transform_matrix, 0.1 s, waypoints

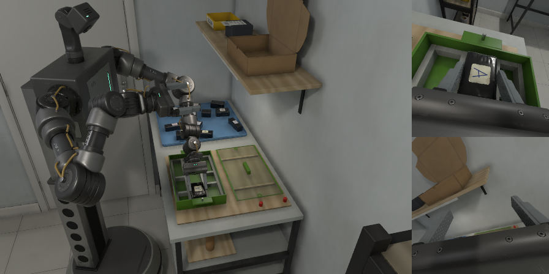R 536 -200 1435, 84 53 -7, 50 -82 -27, 110. L 531 -41 887, 26 -78 -57, -95 -32 0, 63. Base. Camera 719 -1170 1919, -11 83 -55, 99 13 0
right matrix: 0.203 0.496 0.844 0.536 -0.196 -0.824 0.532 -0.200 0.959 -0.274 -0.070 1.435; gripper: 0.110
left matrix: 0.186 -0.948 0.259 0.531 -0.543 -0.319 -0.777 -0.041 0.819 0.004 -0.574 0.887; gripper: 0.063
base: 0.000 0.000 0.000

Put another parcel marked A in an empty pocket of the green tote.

left matrix: 0.185 -0.946 0.266 0.530 -0.545 -0.324 -0.774 -0.041 0.818 -0.002 -0.575 0.880; gripper: 0.054
